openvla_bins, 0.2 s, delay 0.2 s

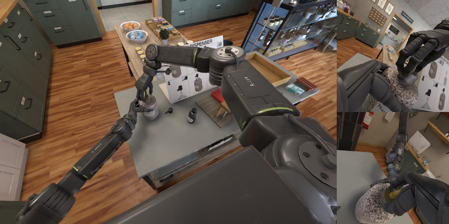R -107 -76 637, -1 59 81, -66 61 -44, 35, tips 13 16 104, 21 63 105, 4 63 105, -8 36 47, -18 36 43. L -116 -44 676, 77 -32 55, 60 65 -47, 81, tips 13 13 101, 18 -89 104, 3 -88 105, -10 -86 103, -23 -83 88. Base. Head -25 54. Camera 1480, 0 -59 -81

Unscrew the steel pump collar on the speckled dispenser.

129 128 128 128 135 138 127 128 127 128 128 129 128 128 129 128 128 128 128 128 128 128 128 128 128 128 128 128 235 128 128 128 128 128 128 128 128 128 128 128 128 128 128 128 128 128 128 128 128
